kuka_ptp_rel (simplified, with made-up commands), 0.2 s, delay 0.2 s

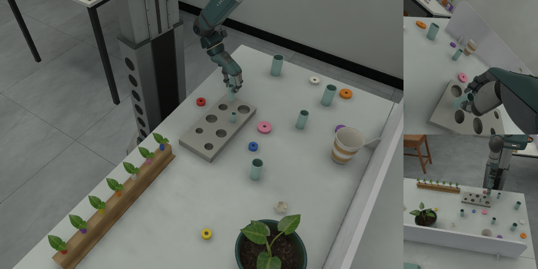R joints 3 92 124 -79 1, 347 2 115, 9 0 -100, 99 -6 9, 18, tips 15 30 124, 24 63 125, 6 64 125. Torso joints 936. Base. Camera 918 -742 938, -45 46 -76, 72 70 0

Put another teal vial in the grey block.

PTP_REL {A1 8.07, A2 -0.63, A3 -0.71, A4 0.10, A5 0.02}
GRIP(3.7)
